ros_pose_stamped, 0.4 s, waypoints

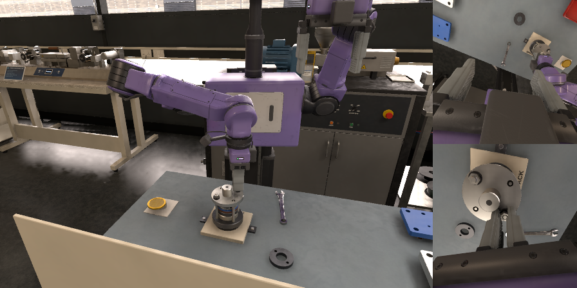R 402 -54 131, 0 -1 -100, -100 -9 0, 12. L 490 120 465, 0 0 -100, 0 -100 0, 94. Base. Camera 1064 -57 557, -91 -7 -41, -7 100 -2
right_pose: {position: {x: 0.4022, y: -0.0539, z: 0.1307}, orientation: {x: 0.739, y: -0.673, z: 0.002, w: 0.004}}
right_gripper: {position: 0.0121}
left_pose: {position: {x: 0.4901, y: 0.1200, z: 0.4653}, orientation: {x: -1.000, y: 0.000, z: 0.000, w: 0.001}}
left_gripper: {position: 0.0940}
base: {forward: 0.0000, left: 0.0000, turn_left: 0.000}

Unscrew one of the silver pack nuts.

right_pose: {position: {x: 0.4017, y: -0.0525, z: 0.1301}, orientation: {x: 0.988, y: -0.153, z: -0.001, w: 0.002}}
right_gripper: {position: 0.0001}
left_pose: {position: {x: 0.4902, y: 0.1212, z: 0.4653}, orientation: {x: -1.000, y: 0.000, z: 0.000, w: 0.000}}
base: {forward: 0.0000, left: 0.0000, turn_left: -0.001}
